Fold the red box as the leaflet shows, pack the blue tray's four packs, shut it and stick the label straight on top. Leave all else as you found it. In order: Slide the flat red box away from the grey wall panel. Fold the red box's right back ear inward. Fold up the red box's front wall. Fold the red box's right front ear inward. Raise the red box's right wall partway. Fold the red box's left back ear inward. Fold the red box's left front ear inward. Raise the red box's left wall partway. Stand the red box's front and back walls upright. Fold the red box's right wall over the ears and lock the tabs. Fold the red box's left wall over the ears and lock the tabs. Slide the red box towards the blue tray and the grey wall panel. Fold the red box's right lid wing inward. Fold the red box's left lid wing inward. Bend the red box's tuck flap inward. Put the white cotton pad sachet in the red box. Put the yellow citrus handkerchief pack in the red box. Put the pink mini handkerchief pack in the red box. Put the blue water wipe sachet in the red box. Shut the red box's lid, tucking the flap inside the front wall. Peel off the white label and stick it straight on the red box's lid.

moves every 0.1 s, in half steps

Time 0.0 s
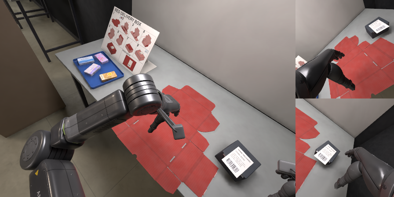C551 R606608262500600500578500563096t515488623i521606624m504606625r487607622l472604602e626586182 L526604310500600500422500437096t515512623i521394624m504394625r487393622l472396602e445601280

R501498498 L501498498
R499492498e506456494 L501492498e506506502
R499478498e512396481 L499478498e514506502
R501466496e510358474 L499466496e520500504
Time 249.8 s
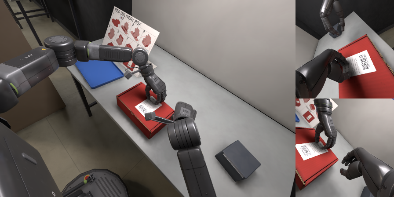C551 R543620324509596525536474590016t514532624i521563626m504562625r488563622l473565609e554614223 L522634356502600498418503558030t517476625i521431625m504431625r487430621l472428610e426585369

R498498499 L486480485t502499500
L473484471501504498500t499500500
L456492451500506500500t498500500e460490509
L447496442500508500500
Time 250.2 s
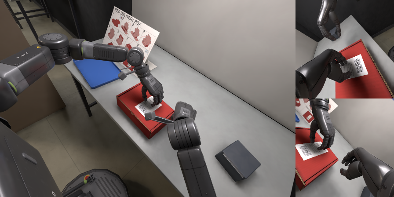C551 R543620324509596525536474590016t514532624i521563626m504562625r488563622l473565609e554614223 L516632350503600498420503560029t516475625i521431625m504431625r487430621l472428610e421583370

R499498498 L447496442500508500500
L460500454500506500500
L477508472
L490516486
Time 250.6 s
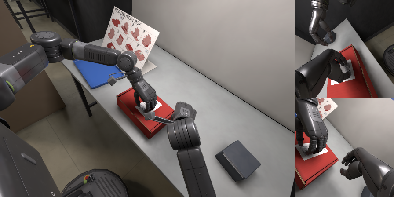C551 R543620324509596525536474590016t514532624i521563626m504562625r488563622l473565609e554614223 L509633342503600498422503563029t516475625i521431625m504431625r487430621l472428610e414583371

L497520495500502500500
L498518499
hold
L498504499
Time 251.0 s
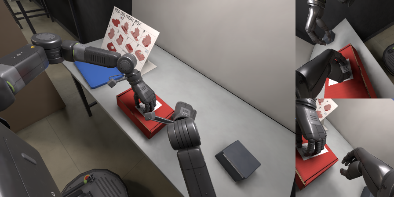C551 R543620324509596525536474590016t514532624i521563626m504562625r488563622l473565609e554614223 L509635342503600498423504563029t516475624i521431625m504431625r487430621l472428610e414584371

Lt499501500
hold
Lt498502500
hold
Rt501497500i500502500m500503500r500503500l499503500 L498500499t498504500i500497500m500497500r500498500l500498500
R499496496498500499500t501491500i500508500m500508500r500508500l499508500 L498484499t498511500i500491500m500492500r500492500l500492500
R500494492t500486500i500513500m500513500r500513500l500513500 L498468501498498499500t498519500i500486500m500486500r500487500l501489500
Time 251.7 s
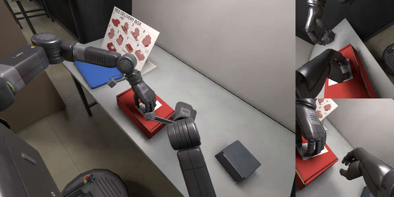C551 R543620324509597524536474590022t515529624i521565626m504565625r488566622l472568609e554614223 L509635342503600498423503563036t515478624i521428625m504428625r487427622l472425610e414584371

R502492488498500501500t500483500i500517500m500516500r500512500l500514500 L490456512499494498500t500516500i500488500m500488500r500488500l500489500
R501492484498500501500t500485500i500514500m500515500r500512500l501512500 L478460525499488498500t501507500l500493499e467478505
R501490482498500501500m500509500r500510499 L458466548499478496500t501500500e438478504
R503488478496500501500 L443468570498470493500l500499500e414484501
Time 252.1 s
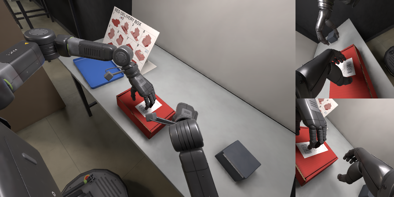C551 R543619321509597523536476590057t515511624i521583626m504583625r488582622l473584609e555613222 L505627347505600498418505557061t515492624i521416625m504416625r487416622l472414609e408580372

R505486476495502503500l499503500 L430470585496464493500e401490495
R504486474495502503500r500501500 L426470590496460493500e401490489
R506486475495502503500 L426468590496460493500e403488483
R506490475496500501500 L426468590499460491500e410490479
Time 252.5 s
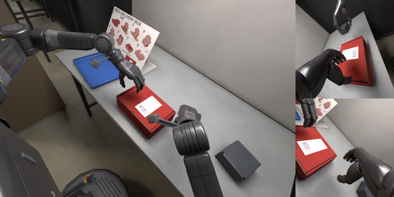C551 R544617316508598519537479591060t515509624i521584626m504584625r488585621l472587609e556611219 L492621365511599497407511534060t515491624i521416625m504416625r487415622l472413609e388578370

R504490480496500501500 L427470589499460491500e413486476
R503492482 L429470587498462493500
R502492486498500501500 L441476570497468495500
R504492489498500501500 L457480552499476496500
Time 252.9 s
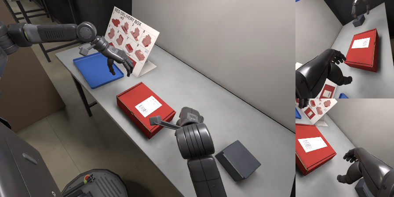C551 R545615313507598517537482591060t515509624i521584626m504584625r488585621l472587609e558610218 L479616382517599499402517510060t515491624i521416625m504416625r487415622l472413609e374576366

R502496492 L478490525
L493494508
L501496498500500500500
hold
hold
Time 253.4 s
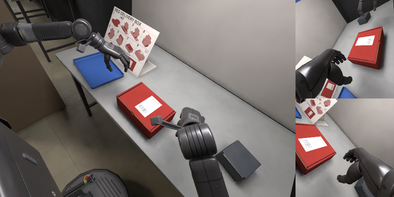C551 R545615313507598516537483591060t515509624i521584626m504584625r488585621l472587609e558610217 L476615385518598499402518504060t515491624i521416625m504416625r487415622l472413609e371576364

hold
hold
R501496496 L501498496
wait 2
L501498496
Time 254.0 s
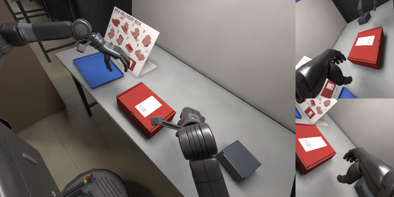C551 R545615312506598516537483591060t515509624i521584626m504584625r488585621l472587609e558610217 L476615385518598499402518504060t515491624i521416625m504416625r487415622l472413609e371576364

hold
hold
hold
hold
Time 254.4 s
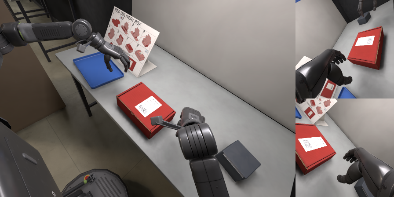C551 R545615312507598516537483591060t515509624i521584626m504584625r488585621l472587609e558610217 L476615385518598499402518504060t515491624i521416625m504416625r487415622l472413609e371576364

hold
hold
hold
hold
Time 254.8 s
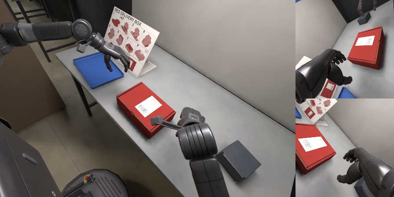C551 R545615312507598516537483591060t515509624i521584626m504584625r488585621l472587609e558610217 L476615385518598499402518504060t515491624i521416625m504416625r487415622l472413609e371576364

done
